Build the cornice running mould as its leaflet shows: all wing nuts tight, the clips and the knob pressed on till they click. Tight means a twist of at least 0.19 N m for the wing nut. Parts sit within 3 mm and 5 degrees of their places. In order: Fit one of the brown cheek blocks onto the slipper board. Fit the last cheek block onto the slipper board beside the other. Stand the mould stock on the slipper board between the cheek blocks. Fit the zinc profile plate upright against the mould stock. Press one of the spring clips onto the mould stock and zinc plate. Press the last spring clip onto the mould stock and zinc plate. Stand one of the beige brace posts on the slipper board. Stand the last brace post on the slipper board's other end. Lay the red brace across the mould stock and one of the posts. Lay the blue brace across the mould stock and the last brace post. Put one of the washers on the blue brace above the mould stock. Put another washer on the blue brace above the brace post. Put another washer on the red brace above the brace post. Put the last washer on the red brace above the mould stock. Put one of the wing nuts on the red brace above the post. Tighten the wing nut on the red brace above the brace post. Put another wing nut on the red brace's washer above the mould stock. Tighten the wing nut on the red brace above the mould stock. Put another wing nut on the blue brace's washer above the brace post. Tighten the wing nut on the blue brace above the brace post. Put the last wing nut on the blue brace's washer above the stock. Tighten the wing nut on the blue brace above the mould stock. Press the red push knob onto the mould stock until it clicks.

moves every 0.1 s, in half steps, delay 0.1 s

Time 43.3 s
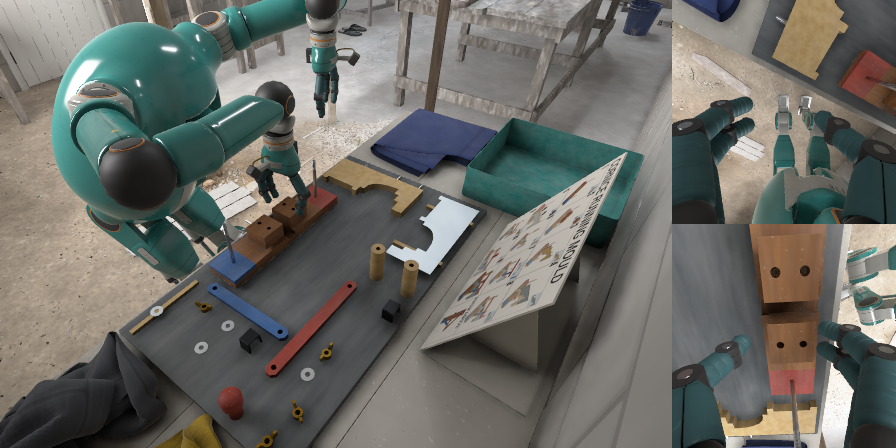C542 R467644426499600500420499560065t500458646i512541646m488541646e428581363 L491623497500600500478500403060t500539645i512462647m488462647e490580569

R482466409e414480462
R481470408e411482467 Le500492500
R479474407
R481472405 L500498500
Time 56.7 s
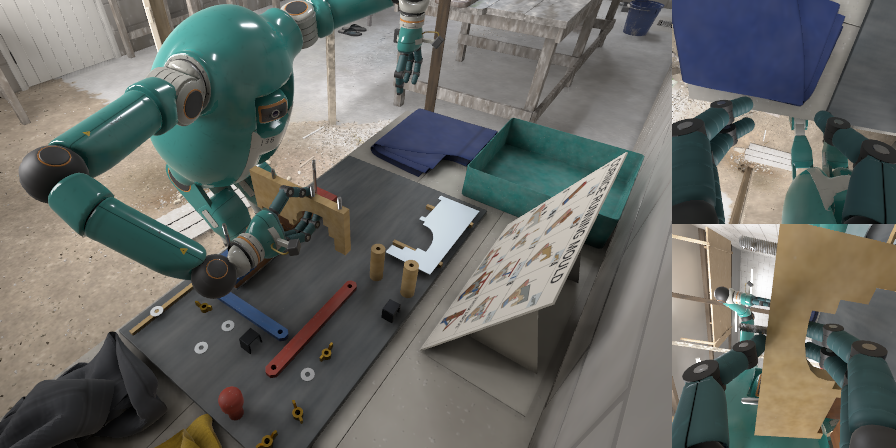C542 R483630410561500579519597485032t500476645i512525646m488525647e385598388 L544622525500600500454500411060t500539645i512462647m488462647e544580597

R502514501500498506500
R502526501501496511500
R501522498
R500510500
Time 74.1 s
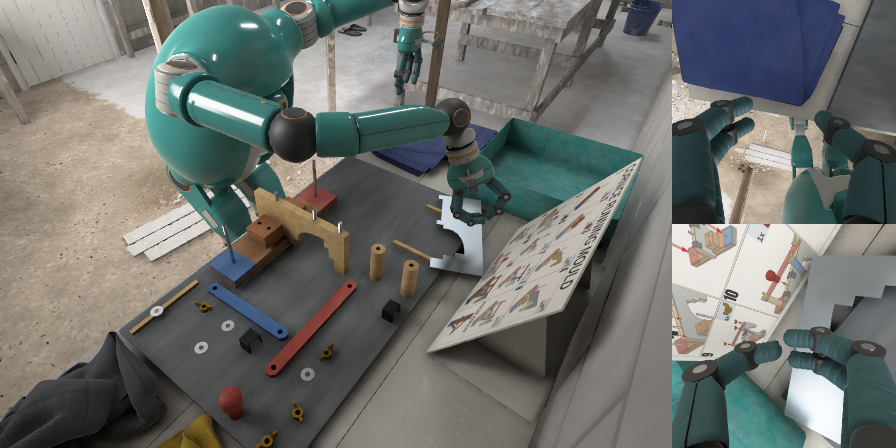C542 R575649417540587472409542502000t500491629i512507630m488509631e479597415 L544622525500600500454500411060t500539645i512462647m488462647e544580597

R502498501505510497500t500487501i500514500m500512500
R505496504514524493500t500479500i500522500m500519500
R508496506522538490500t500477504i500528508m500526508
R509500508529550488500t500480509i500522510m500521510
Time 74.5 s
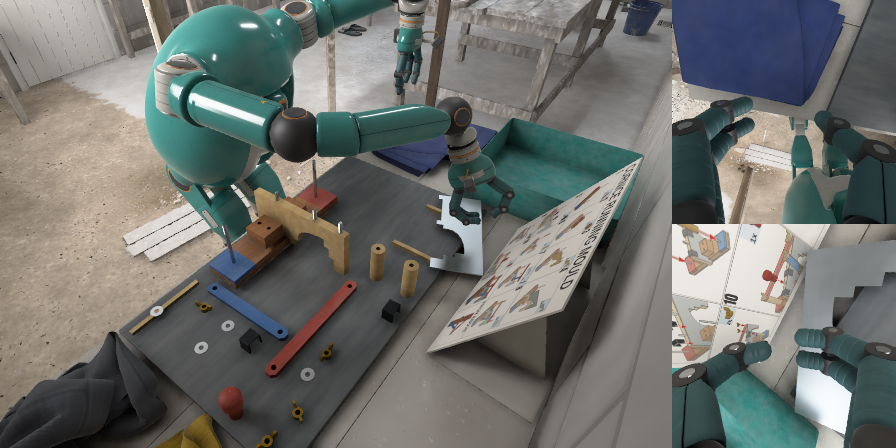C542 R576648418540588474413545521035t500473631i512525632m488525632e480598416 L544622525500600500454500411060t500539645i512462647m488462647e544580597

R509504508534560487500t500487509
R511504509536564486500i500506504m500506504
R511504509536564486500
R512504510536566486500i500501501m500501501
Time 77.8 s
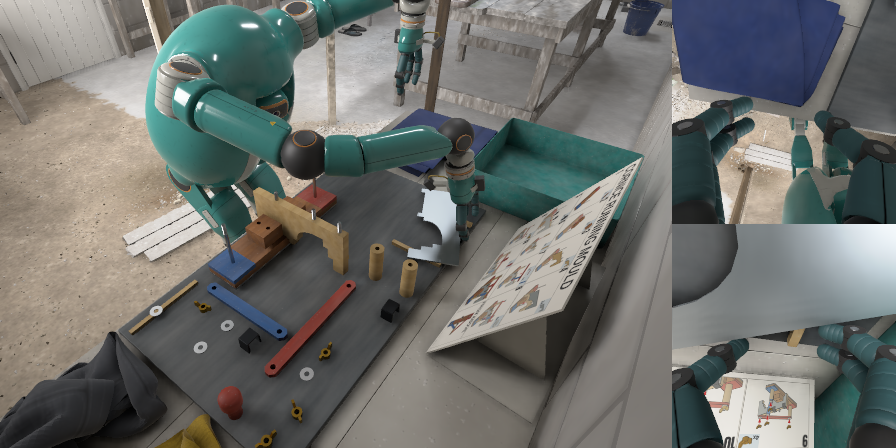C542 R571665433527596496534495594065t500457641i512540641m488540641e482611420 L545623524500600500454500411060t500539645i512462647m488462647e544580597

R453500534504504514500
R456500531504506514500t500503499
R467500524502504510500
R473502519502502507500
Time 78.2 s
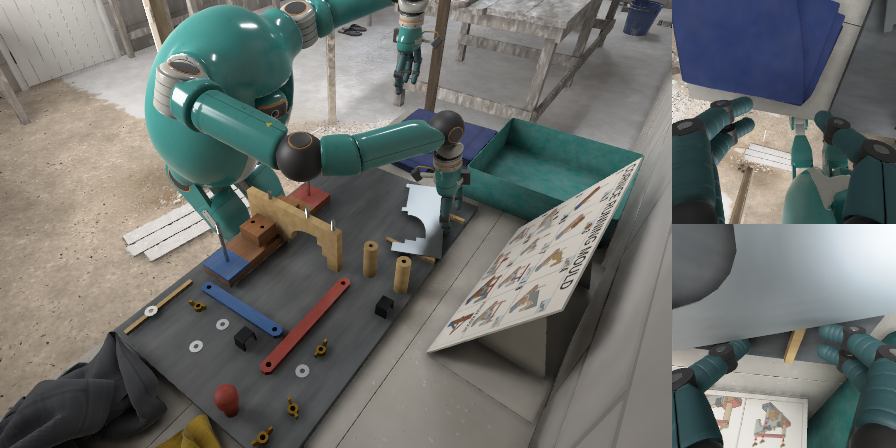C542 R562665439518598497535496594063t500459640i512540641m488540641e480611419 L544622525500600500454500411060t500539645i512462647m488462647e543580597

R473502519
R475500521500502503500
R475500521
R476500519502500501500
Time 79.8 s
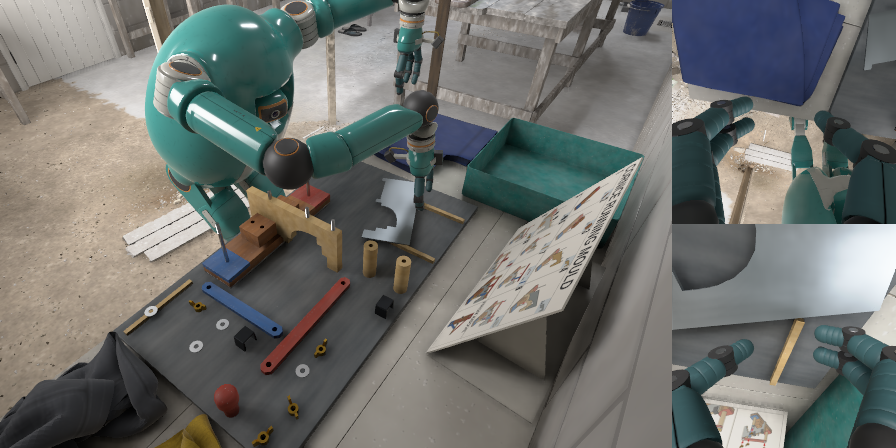C542 R547658447514599499514499599053t500464634i512534634m488534634e475609411 L544622525500600500454500411060t500539645i512462647m488462647e544580597

R483484480493428505500t500501498
R482490477493426505500t500502497
R482492477493426505500t500503497
R481494479494426508500t500502502i500497499m500497499
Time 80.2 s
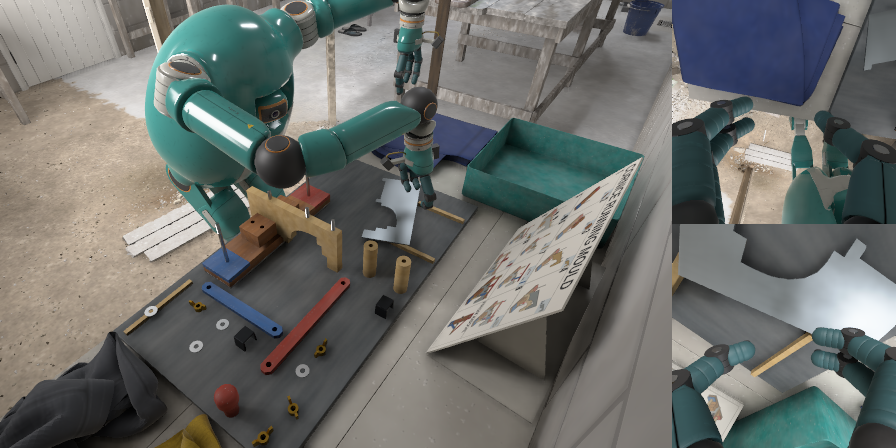C542 R543655443510599500460504592049t500466631i512532631m488532631e472606407 L544622525500600500454500411060t500539645i512462647m488462647e544580597

R481494479494426508500t500499502i500500499m500500499
R483494480494426508500t500500499i500501500
R483496480492428509500i500501500m500501500
R484498479493432512500
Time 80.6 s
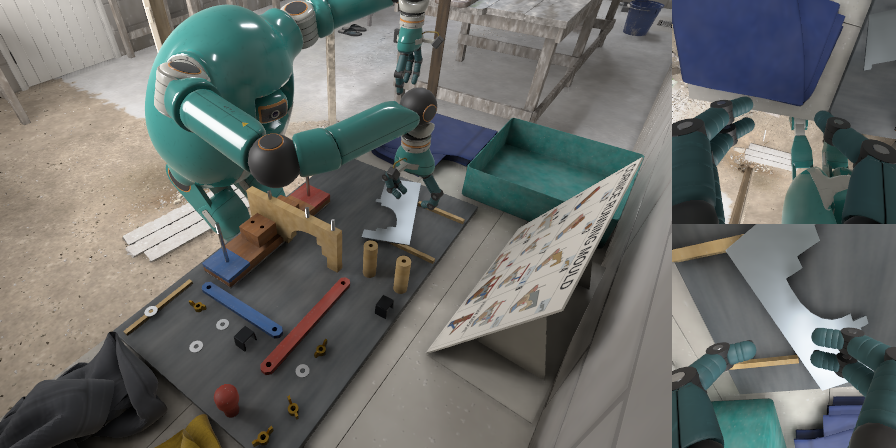C542 R539654438504600499418504556048t500466631i512532630m488532630e470604406 L544622525500600500454500411060t500539645i512462647m488462647e544580597

R486500483494438510500
R491512489496456507500
R495524493499476504500
R497520497
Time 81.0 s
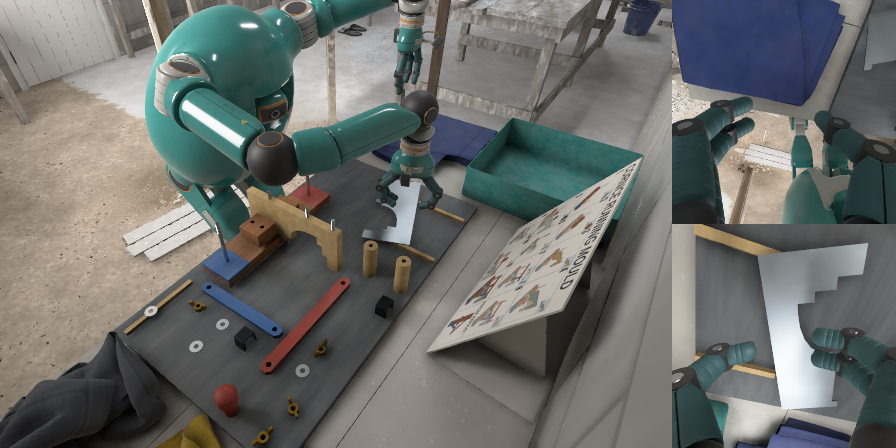C542 R537656435499600496403500525048t500467630i512532630m488532630e470604405 L544622525500600500454500411060t500539645i512462647m488462647e544580597

hold
hold
hold
R501514498498500499500
R504528498
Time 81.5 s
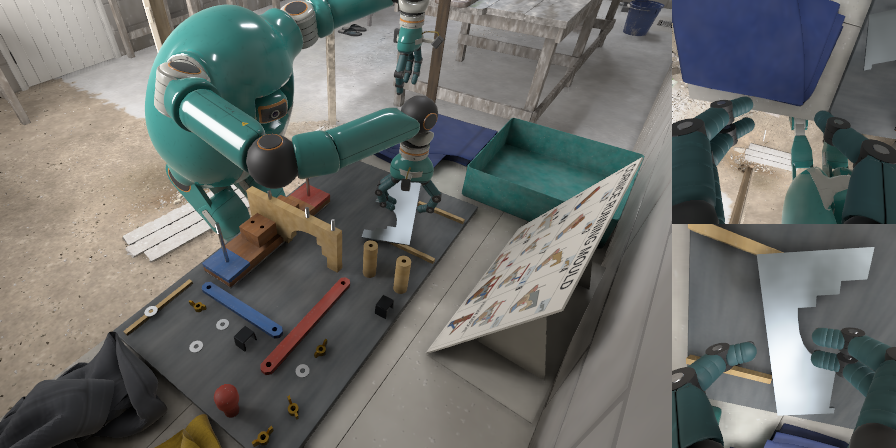C542 R536658435499600496403500525048t500467630i512532630m488532630e470605405 L544622525500600500454500411060t500539645i512462647m488462647e544580597

R501534498
R501532498
R500530500
R498526499
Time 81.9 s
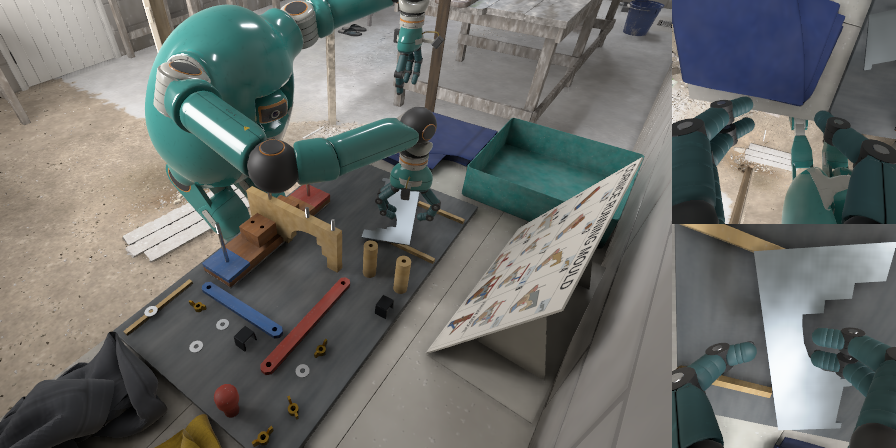C542 R537665435500600496403501525048t500467630i512532630m488532630e470608406 L544622525500600500454500411060t500539645i512462647m488462647e544580597

R498516499
R500506500
hold
Rt500504499i500496500m500496500
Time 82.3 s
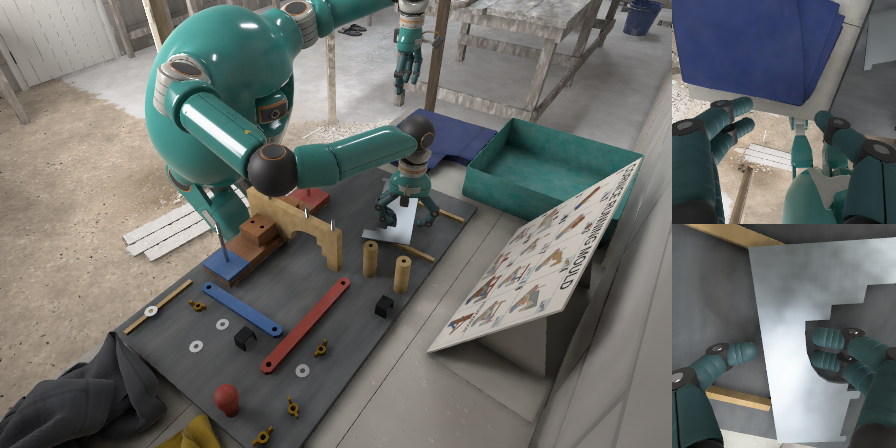C542 R537668435500600496403501525048t500467630i512532630m488532630e469609406 L544622525500600500454500411060t500539645i512462647m488462647e544580597

Ri500495500m500495500
hold
Rt500506500i500495500m500495500
Ri500495500m500501500
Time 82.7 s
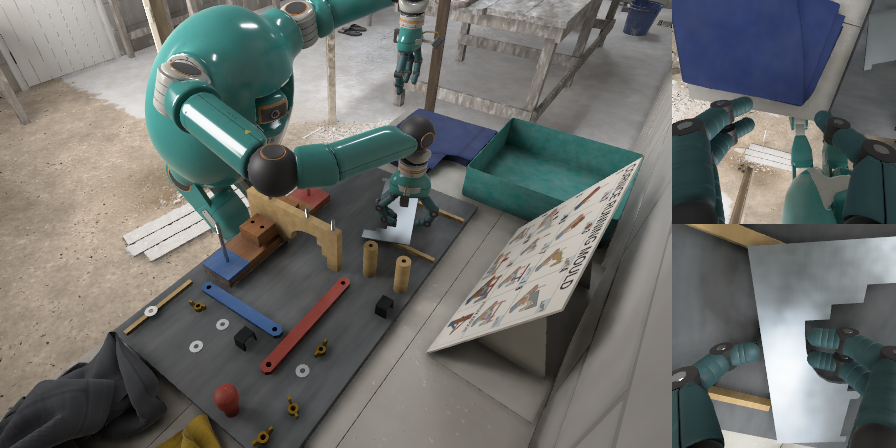C542 R537668435500600496403501525039t500471629i512527630m488528630e469609406 L544622525500600500454500411060t500539645i512462647m488462647e544580597

Rm500501500
Rt500498500i500495500
Rt500501499i500498499m500497499
hold
Rt500503499i500498499m500496499
hold
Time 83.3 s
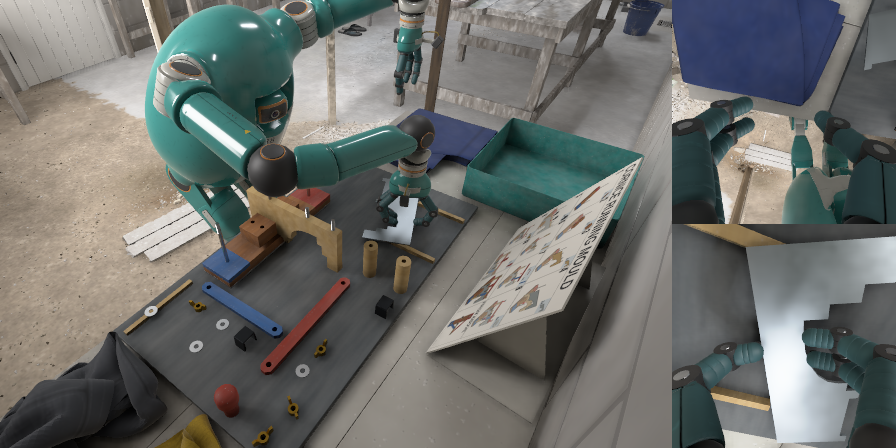C542 R537667435500600496403501525034t500474629i512523630m488527630e469609406 L544622525500600500454500411060t500539645i512462647m488462647e544580597

hold
hold
R500500500
hold
R500498500
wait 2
R500498500
R500496500
hold
Rt500503499i500498500m500497499
R500498500t500504499i500497500m500496499
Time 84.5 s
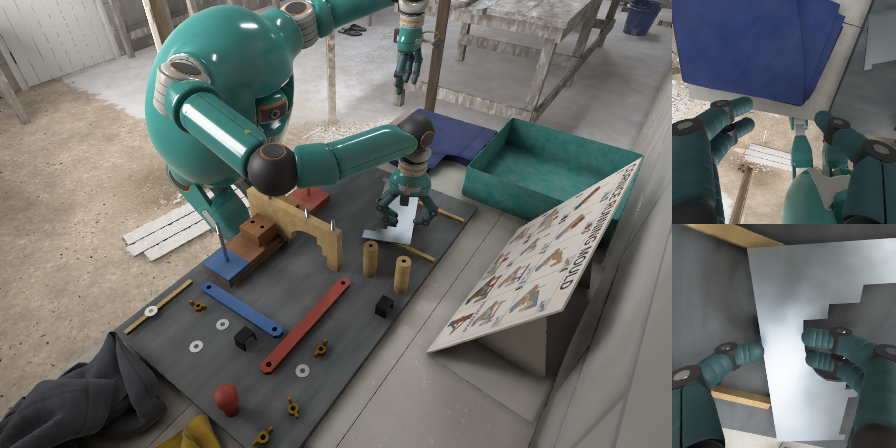C542 R537667435500600496403501525034t500474630i512523631m488527631e469609406 L544622525500600500454500411060t500539645i512462647m488462647e544580597

hold
R500498500t500505498i500496499m500495498
Rt500506498i500495499m500494498
R502496501t500507497i500495498
Ri500494498m500493498
Rt500508496m500492497
Rt500509496i500493497
R500496500500500500500
hold
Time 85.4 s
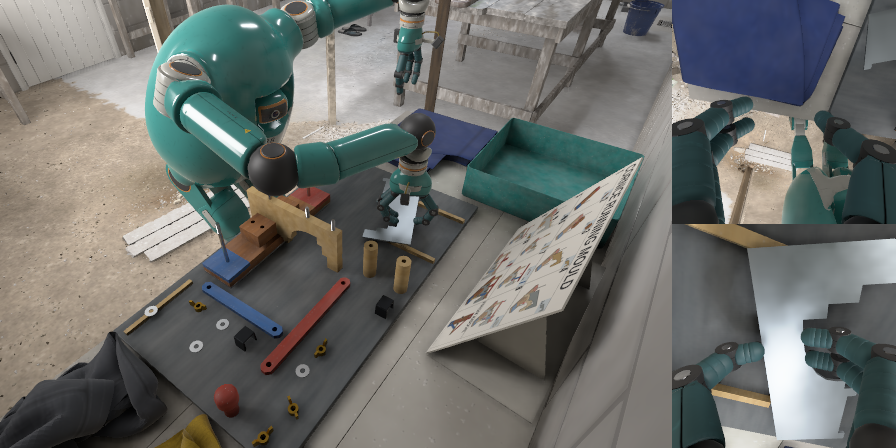C542 R537666435500600496403501525033t500474630i512523631m488527631e470609406 L544622525500600500454500411060t500539645i512462647m488462647e544580597

R500496500t500510495i500492496m500490496
hold
R500496500t500512494i500491496
hold
Ri500490496m500489496
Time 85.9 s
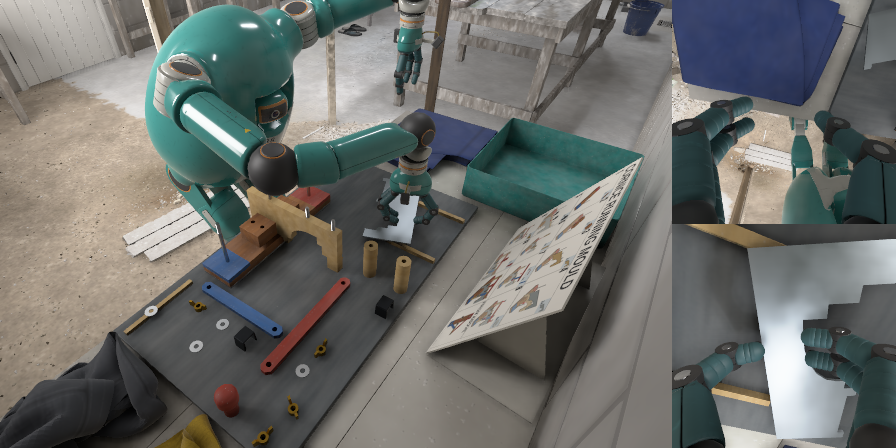C542 R537666435500600496403501525033t500474630i512523631m488526631e470608406 L544622525500600500454500411060t500539645i512462647m488462647e544580597

hold
Rt500514493i500489495m500488495
hold
Rt500515492i500488495m500487494
R500496500
R500494500498500499500
R499490502495500496500t500516491i500487494m500486493
R499488502494500495500
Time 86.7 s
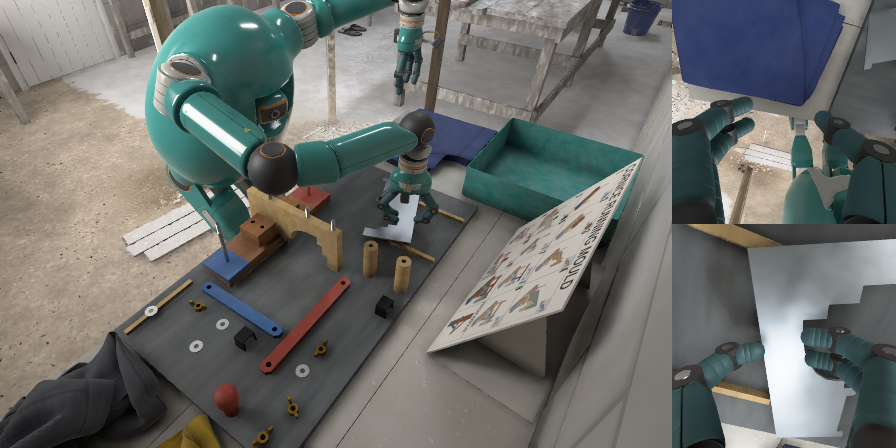C542 R537665435501600494403502524033t500474630i512522631m488526631e469608405 L544622525500600500454500411060t500539645i512462647m488462647e544580597

R499488502495500493500t500518491i500486494m500485494
R499486502494500492500
R502482504492498491500t500519490m500484493
R506478505492494491500t500519489i500485493
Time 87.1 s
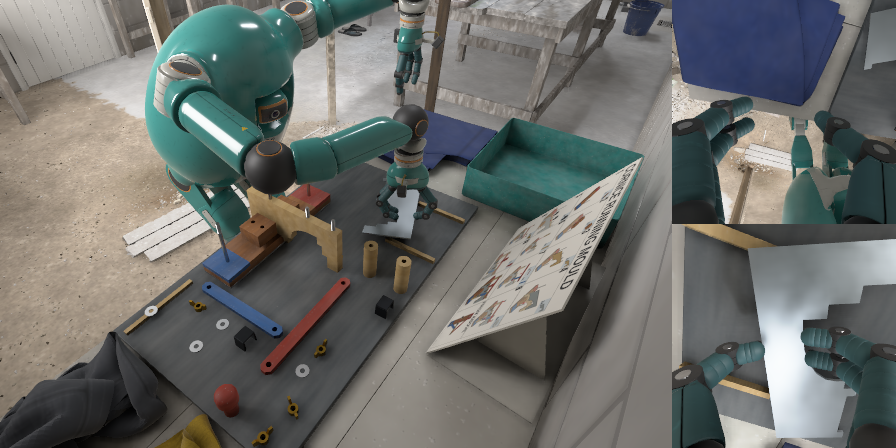C542 R537662435507599489403509523033t500474631i512522631m488526631e468606404 L544622525500600500454500411060t500539645i512462647m488462647e544580597

R512478507491490489500
R518478510490486487500t500520488i500484492m500483492
R521480512492484488500
R521480512492482488500t500521487i500483492m500482491
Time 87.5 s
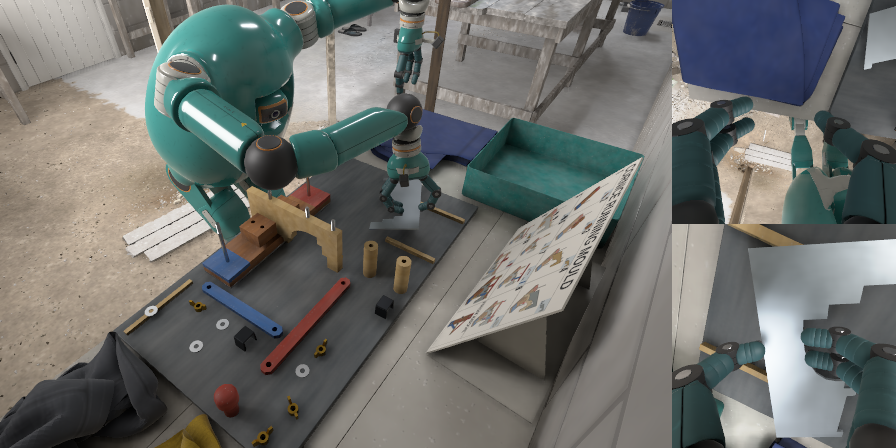C542 R541658437517597483403519513033t500474631i512523631m488526631e469604405 L544622525500600500454500411060t500539645i512462647m488462647e544580597

R521478512492482488500
R520478514492482488500
R520480517495482488500
R520480517495480488500
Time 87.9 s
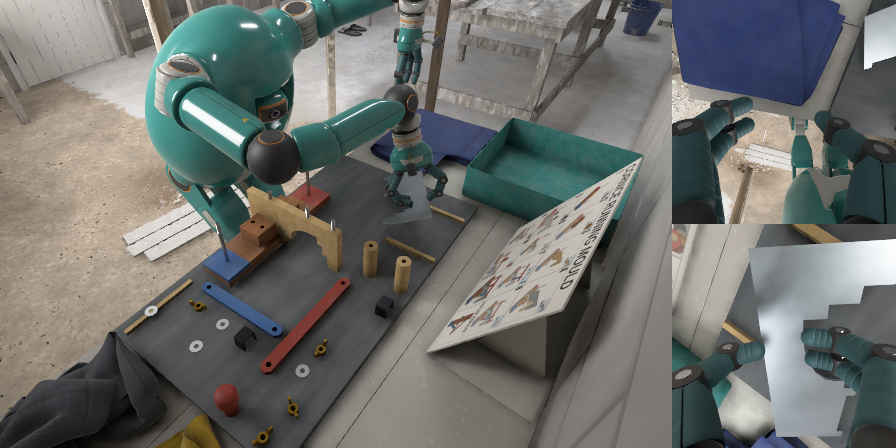C542 R545654440528594480404529498033t500474631i512523631m488526631e470602406 L544622525500600500454500411060t500539645i512462647m488462647e544580597

R517480517494480485500
R517480517494480485500
R516480519496480486500
R514480520496480486500
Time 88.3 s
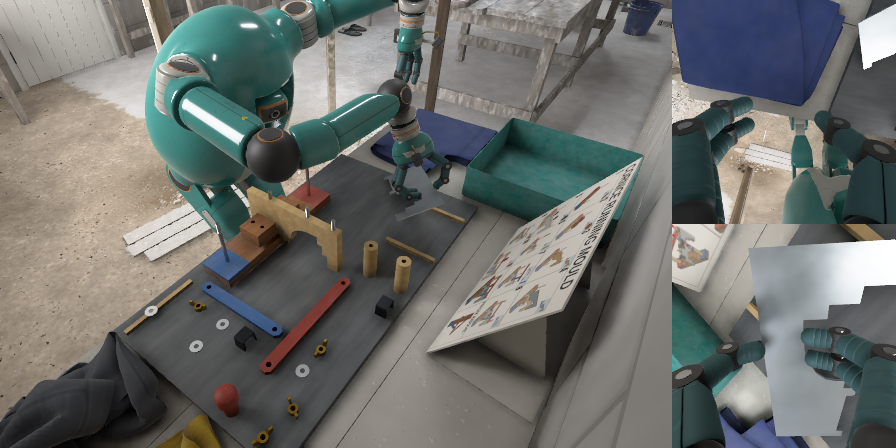C542 R550649444541589481409538482033t500474631i512523631m488526631e470601405 L544622525500600500454500411060t500539645i512462647m488462647e544580597

R513480519496480483500
R510482519496480483500
R510482519497480485500
R509482521500478484500
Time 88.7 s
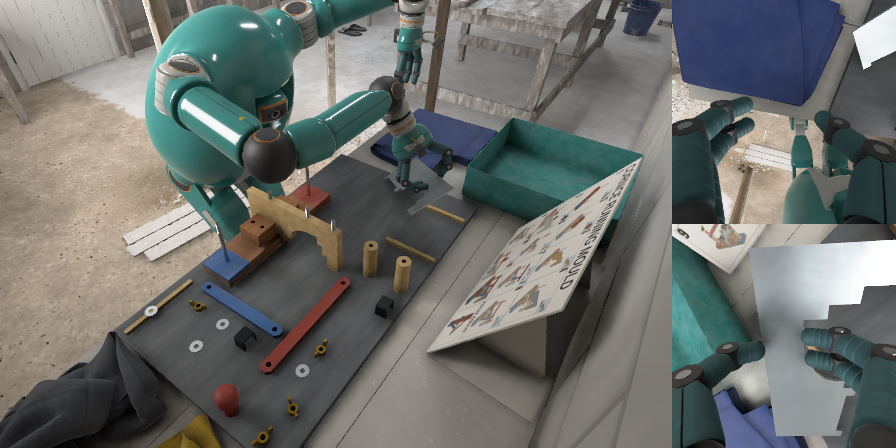C542 R553645448554583486419548467033t500474631i512523631m488526631e468601404 L544622525500600500454500411060t500539645i512462647m488462647e544580597

R508480522499478483500
R506480521499478483500
R506482521500476482500e483498486
R503482521501476483500
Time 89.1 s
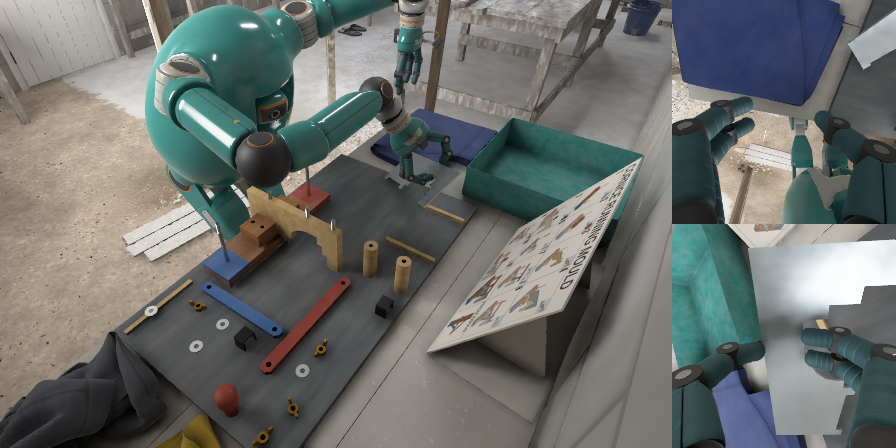C542 R555641453567574495433557453033t500475631i512523631m488526631e465601401 L544622525500600500454500411060t500539645i512462647m488462647e544580597

R502482520503476481500
R500482521503476481500
R500484521503476481500t500514493i500485493m500487495
R499488520504474480500t500505502i500492498m500493500
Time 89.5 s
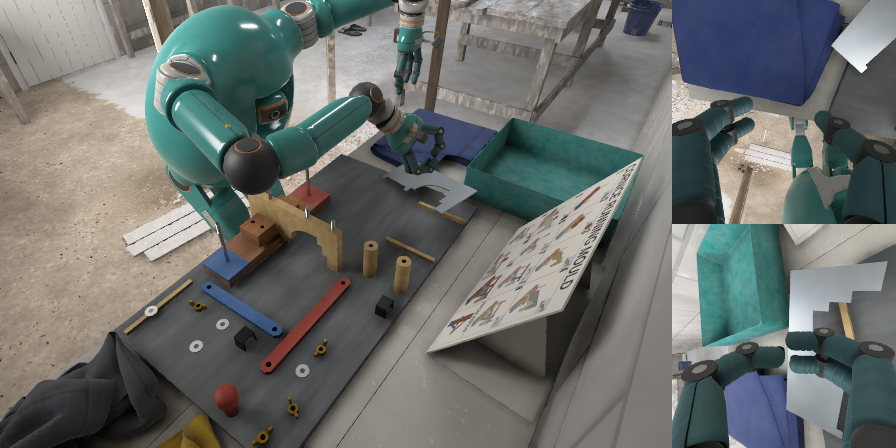C542 R555637458576564509451566443000t500494619i512507624m488509623e460603398 L544622525500600500454500411060t500539645i512462647m488462647e544580597

R499490517504474480500t500488511i500504507m500505508
R498494509503484487500t500493509i500502506m500503507
Rt500497506i500501505m500501505
Rt500504502i500497502m500497502
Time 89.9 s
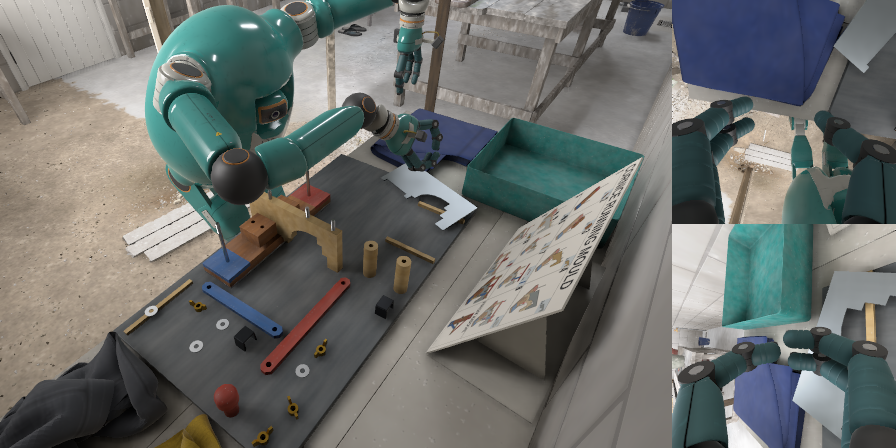C542 R555635461580556520465571439004t500488629i512508630m488511630e456605395 L544622525500600500454500411060t500539645i512462647m488462647e544580597

R500500500t500500501i500502501m500501501 Lt500498500i500502500m500502500
R491494492498502509500t500488500i500514500m500511500 L504502493499490504500t500490500i500510500m500510500
R477486481493504520500t500479501i500519500m500519500 L507506485501476511500t500488500i500512500m500512500
R460480467490504536500t500479501i500522500m500520500 L515512476500460518500t500488500i500512500m500512500
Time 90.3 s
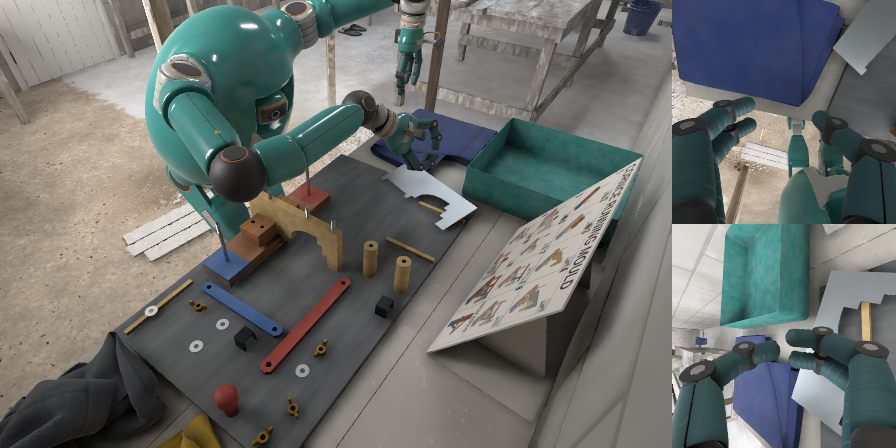C542 R553634459576562518460567438019t500481630i512516631m488518631e456601395 L545623523496600500462498408046t500532646i512469647m488469647e544581596

R446476455487506549500 L520520467499448526500t500488500i500512500m500512500
R436474446489502559500m500508500 L524528462503438531500t500498500i500502500m500502500
R430474441499496567500i500504500 L526530459504432532500t500489497i500509498m500509498
R426474435510490566500 L526532457507432532500t500495500i500505500m500505500
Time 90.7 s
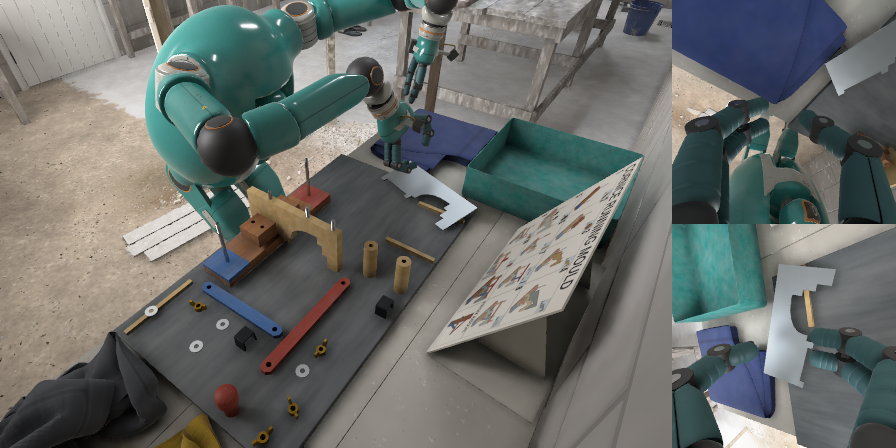C542 R538630447545589513436542435047t500467631i512531631m488531631e454587394 L549628515475597495507496400028t500523645i512477647m488478647e547585590

R426474435522484561500t500500499 L526532457509432533500t500490497i500508498m500508498
R425476434533482551500 L525532458513432534500t500502502i500499501m500499501e509520471
R425478434539482543500 L524530460514432536500t500497499i500503499m500504499
R423478433548484533500 L524530460516434534500t500488496i500510497m500510497
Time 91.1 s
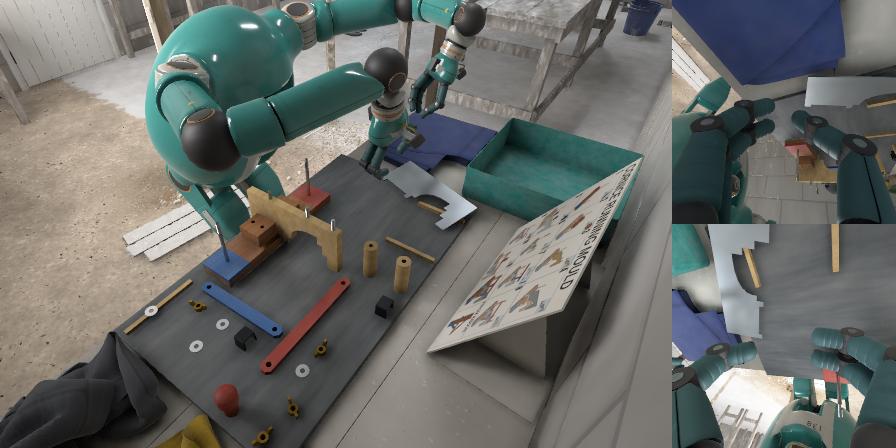C542 R521624434506593536431530434048t500467630i512532631m488532631e448587392 L554635506456588485555513417018t500518645i512482646m488483646e550590582

R423480433554486522500 L525532458517436535500t500500501i500500501m500500501
R422484431560490509500 L524532460519436537500t500504502i500498501
R419488432562494498500e420526474 L524534460520436538500i500495502
R419504435561502483500 L524532460522438539500
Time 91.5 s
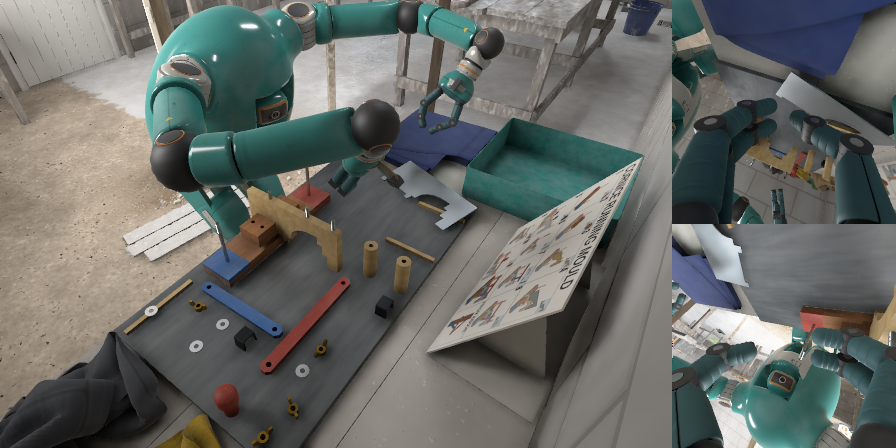C542 R503620420495569573433552446048t500467630i512532631m488532631e433593386 L559642497443577472579542455016t500517645i512484646m488484647e551597575

R421522436559510471500 L522532461523438541500m500499500
R419540437551516462500 L522534461525440542500
R421546441541522451500 L524530460525442542500
R423548446531528445500e391488508 L521530463523444541500
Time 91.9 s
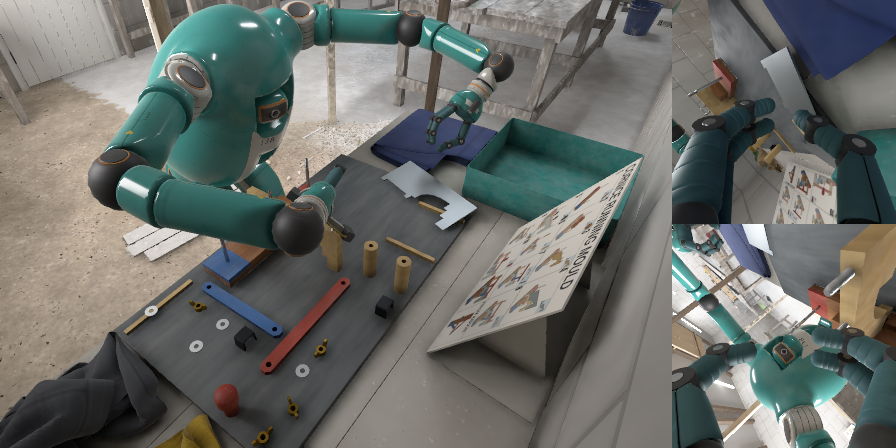C542 R487626407520534592450584479048t500467630i512532631m488532631e408597384 L563649488436564457570571502017t500518646i512483646m488483647e551603567

R424548447523534441500e412480512 L520530467523446541500
R431544452515536442500e433478514 L516530474518460531500
R437540457507536445500 L510530482511476517500
R453540469504528459500 L504528493505488510500
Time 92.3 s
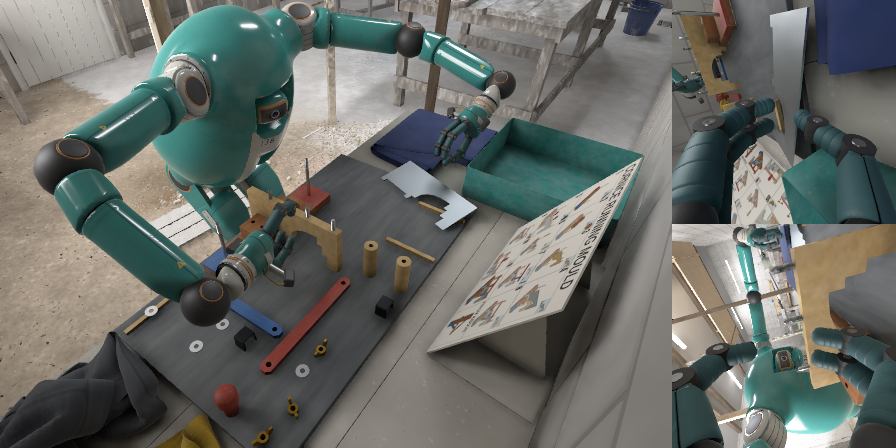C542 R472635396552508585487599499048t500467630i512532631m488532631e392593387 L566656482437556446548582531017t500518646i512483646m488483647e550609564

R471538481502516473500
R486528491500508487500 L501502498
hold
hold
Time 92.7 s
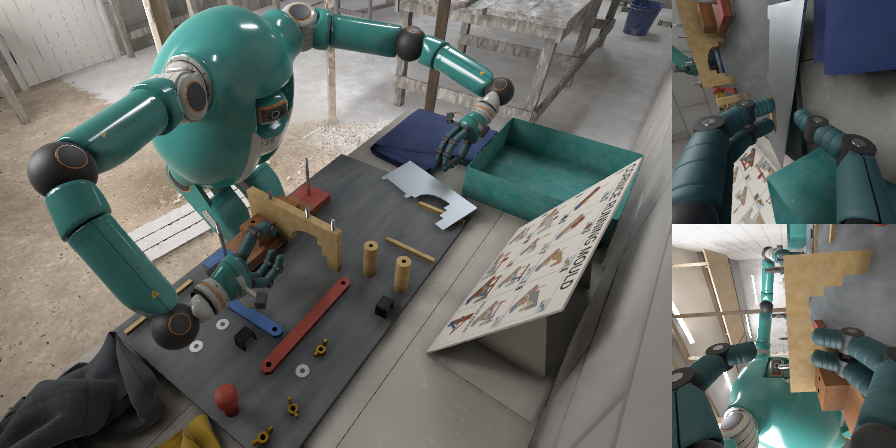C542 R469641393560500580500600500048t500467630i512532631m488532631e390595387 L567657481438556445546583532017t500518646i512483646m488483647e550610563

hold
L491512498
L485526496
L483532496
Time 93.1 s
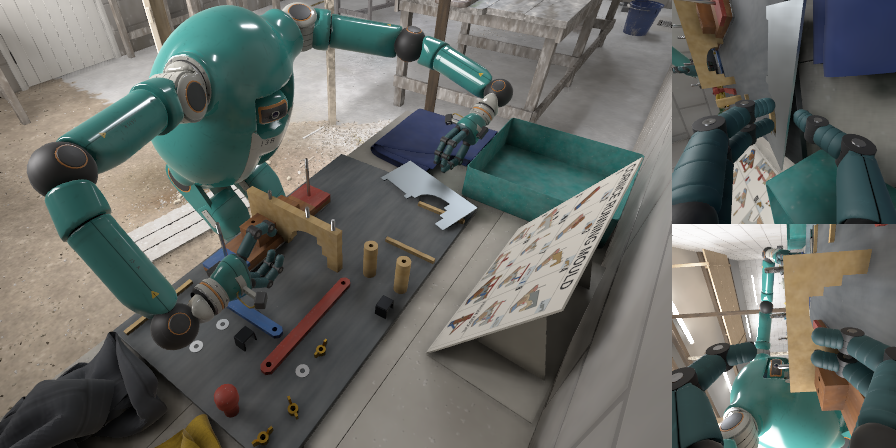C542 R469640393560500580500600500048t500467630i512532631m488532631e390595387 L565660481438556445546583532017t500518646i512483646m488483647e550612564

L481530495
L482522493
L482514490
L485508487
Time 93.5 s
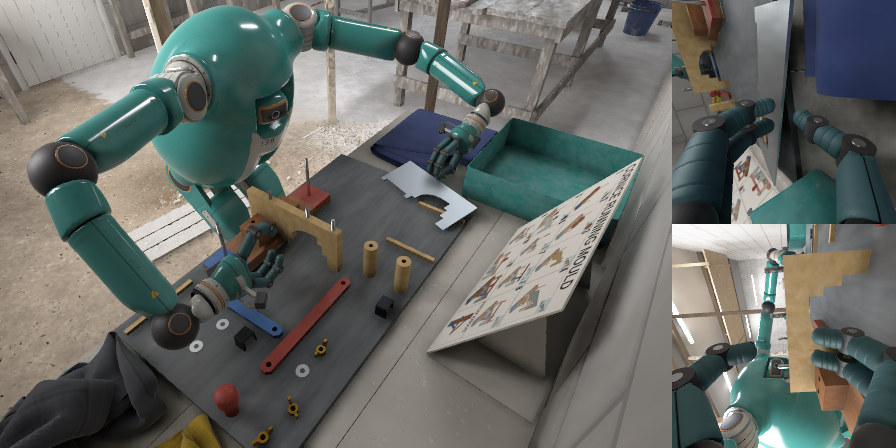C542 R469640393560500580500600500048t500467630i512532631m488532631e390595387 L561665479438556445546583532017t500518646i512483646m488483647e550614565

L485504487502500501500
L485502487
L486502488
L491500492
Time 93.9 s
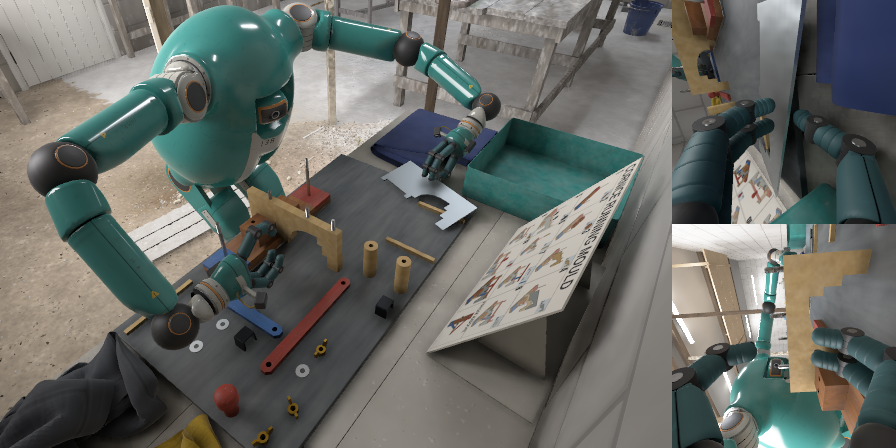C542 R469640393560500580500600500048t500467630i512532631m488532631e390595387 L558666476437556445545583532017t500518646i512483646m488483647e550614564

hold
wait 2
Lt500495500i500505500m500505500
hold
Lt500495500m500505500
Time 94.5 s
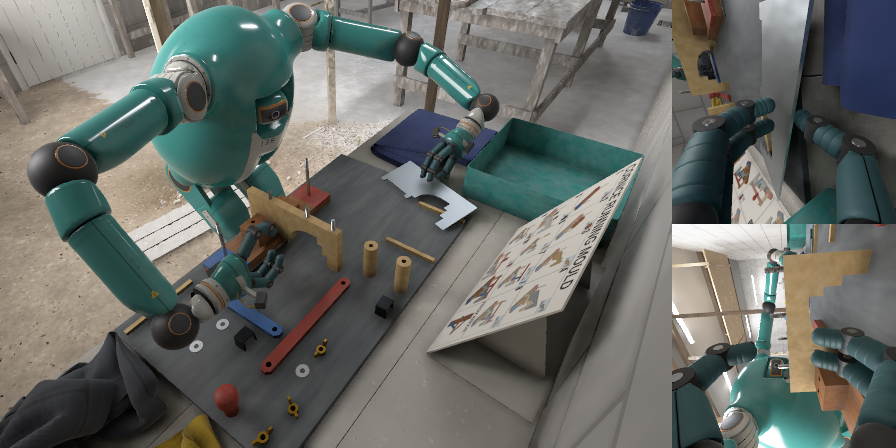C542 R469640393560500580500600500048t500467630i512532631m488532631e390595387 L558666476437556445545583532014t500516646i512485647m488485647e550614564

Lt500495500i500505500m500506500
Lt500495500i500505500m500506500
Lt500495500i500505500m500506500
Lt500500499i500505500m500506500
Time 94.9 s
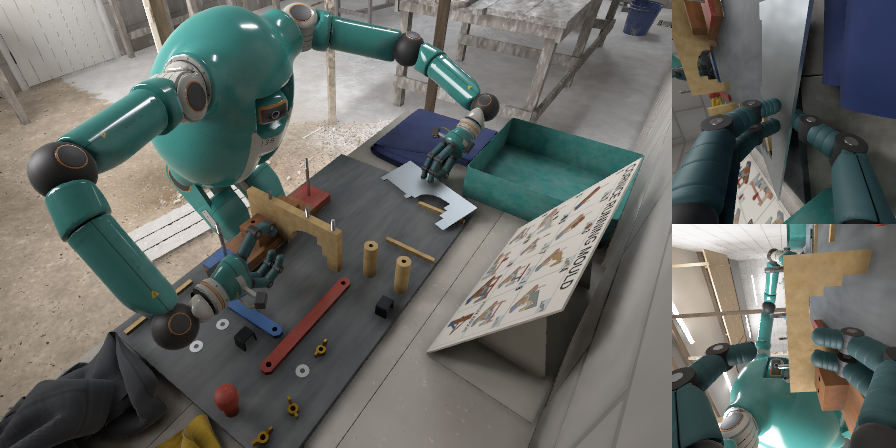C542 R469640393560500580500600500048t500467630i512532631m488532631e390595387 L558666476437556445545583532003t500511646i512490647m488491647e550614564

Lt500493497i500504498m500506497
Lt500481490i500513493m500514492
Lt500471482i500520488m500521487
Lt500469480i500522487m500523486
Li500522488m500523487
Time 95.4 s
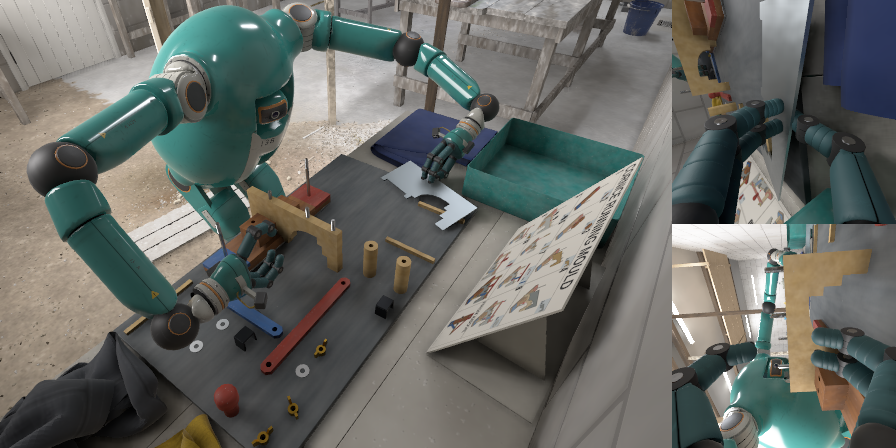C542 R469640393560500580500600500048t500467630i512532631m488532631e390595387 L557665476437555445545583532000t500509645i512493645m488493646e550614564

hold
Lt500471481
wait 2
L500496500504500495500
L500490500504500493500
L498486499504500493500
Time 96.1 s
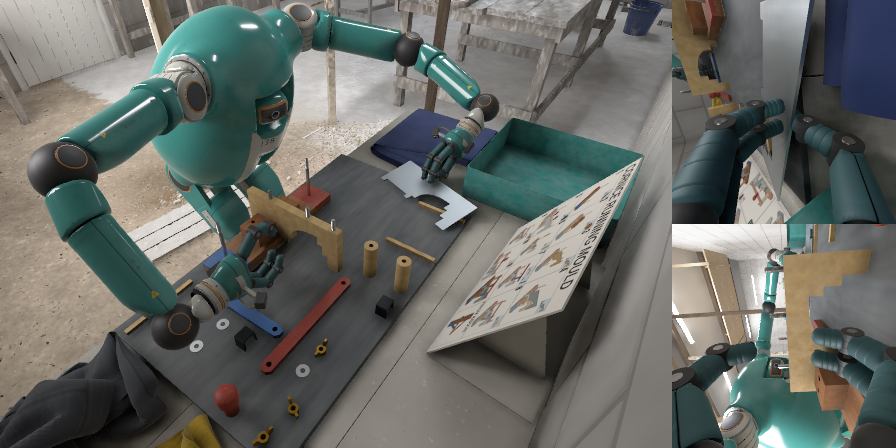C542 R469640393560500580500600500048t500467630i512532631m488532631e390595387 L557665476438557446546582533000t500509645i512493645m488493646e550613565

L498486499505500494500
L497482497506500492500
L494480498506500490500
L490478497505500488500
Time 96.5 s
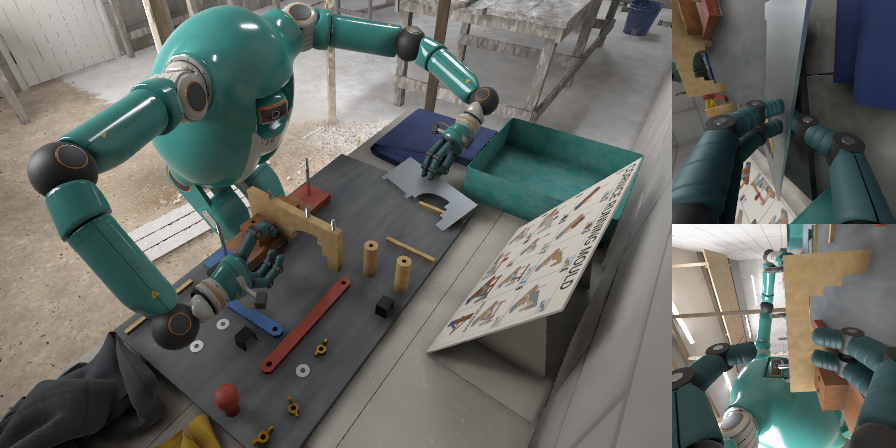C542 R469640393560500580500600500048t500467630i512532631m488532631e390595387 L557662475441562448551578536000t500508644i512493645m488493646e551609566

L490476497505502488500
L490476494505502488500
L488478493505502488500
L488478493505502488500
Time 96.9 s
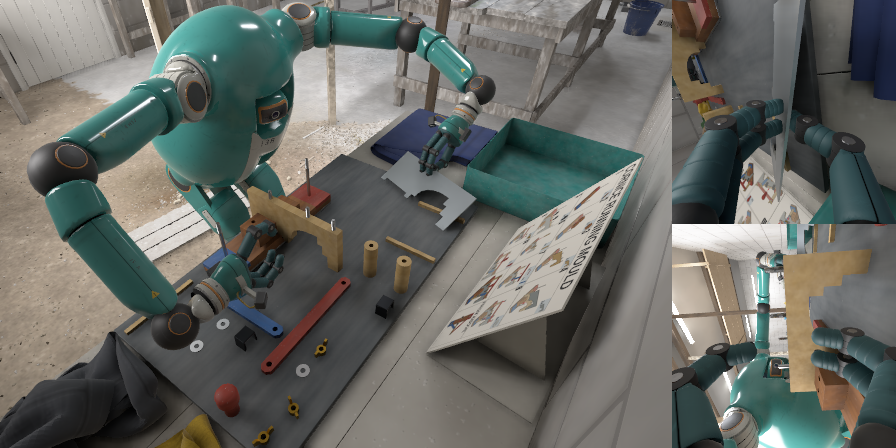C542 R469640393560500580500600500048t500467630i512532631m488532631e390595387 L555657474447569451558572538000t500507644i512493645m488493646e551603567

L487480494505502488500
L487482494505502488500
L485482493507502485500e500464494
L484482491511500481500e499456489
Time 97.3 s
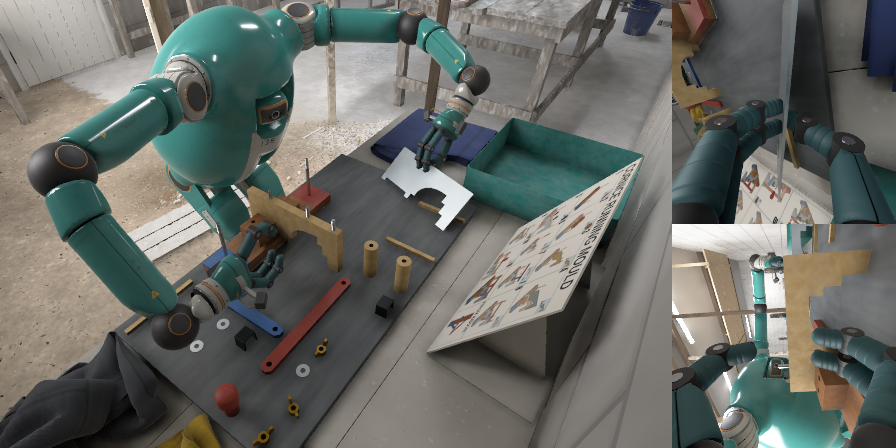C542 R469640393560500580500600500048t500467630i512532631m488532631e390595387 L552653473453575454565565540000t500507644i512493646m488493646e551597567

L481482489514500478500t500473483m500523487e497452485
L481484489515500476500
L481484489516500474500
L479484490516500474500
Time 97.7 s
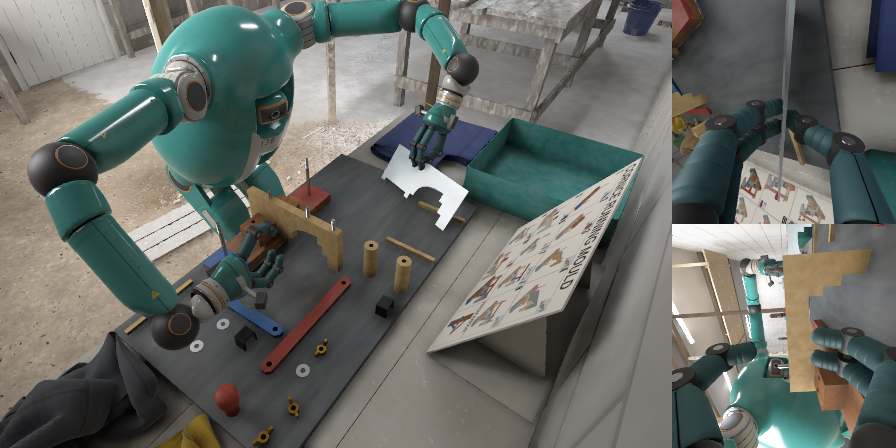C542 R469641393560500580500600500048t500467630i512532631m488532631e390595387 L549650470467587463575548545000t500507644i512493646m488493646e550586563

L478484489516500474500
L478484489516500474500
L479482488516500474500
L479482488516500474500
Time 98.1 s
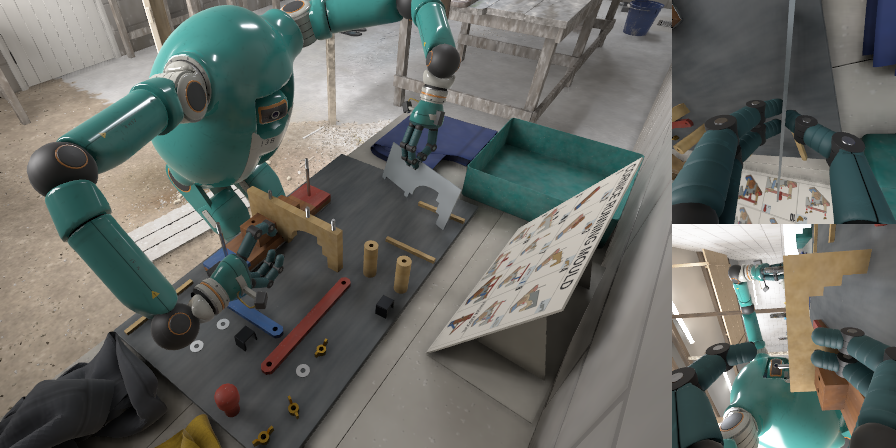C542 R469640393560500580500600500048t500467630i512532631m488532631e390595387 L544647468485595474583527550000t500506643i512493646m488493646e548577555

L479484488515500476500t500474484i500523487m500524486
L479488490514500478500
L484490491511500481500
L488492493509500484500
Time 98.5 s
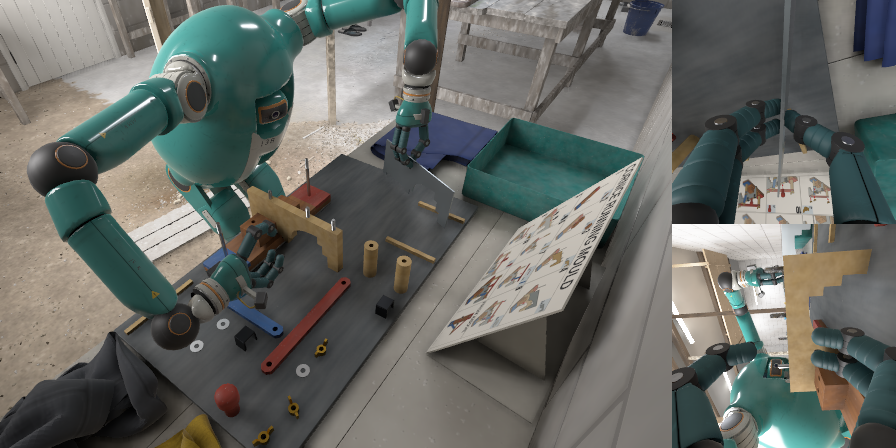C542 R469640393560500580500600500048t500467630i512532631m488532631e390595387 L541645465502599484585506552000t500506643i512493646m488493646e543570546

L493492496505500491500
hold
hold
L500498500
